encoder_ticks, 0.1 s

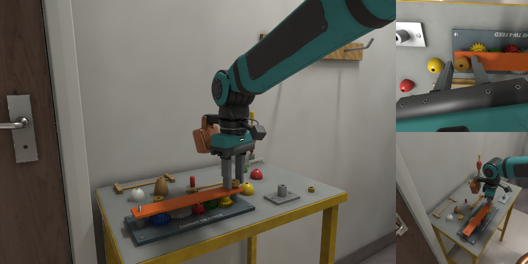R joints -28 -5 116 0 69 -19, 523 243 60, 0 0 -100, -73 68 -1, 36. Camera -78 287 289, 98 7 -17, 6 -100 -2
1731,1987,3367,2044,2834,1834,36

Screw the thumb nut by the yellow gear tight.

1731,1987,3367,2044,2835,1834,0
